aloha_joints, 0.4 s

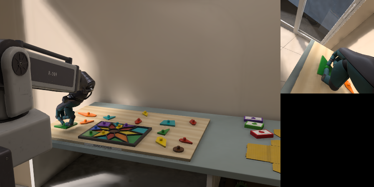R joints -13 73 16 39 -65 -85, 508 221 39, 0 0 -100, 11 99 0, 0, tips 18 35 104, 19 58 104, 7 33 76, -8 29 69, -17 31 61. Torso joints 686. Base. Camera -396 -684 489, 83 49 -24, 51 -86 0
[-0.230, 1.272, 0.016, 0.680, -1.130, -1.488, 0.00, 0.018, 0.035, 0.104, 0.019, 0.058, 0.104, 0.007, 0.033, 0.076, -0.008, 0.029, 0.069, -0.017, 0.031, 0.061, 0.686, 0.000, 0.000, 0.000]

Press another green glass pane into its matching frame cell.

[-0.165, 1.306, 0.004, 0.617, -0.974, -1.188, 0.00, 0.018, 0.037, 0.103, 0.019, 0.055, 0.102, 0.007, 0.033, 0.076, -0.008, 0.029, 0.067, -0.016, 0.031, 0.062, 0.685, 0.000, 0.000, 0.000]
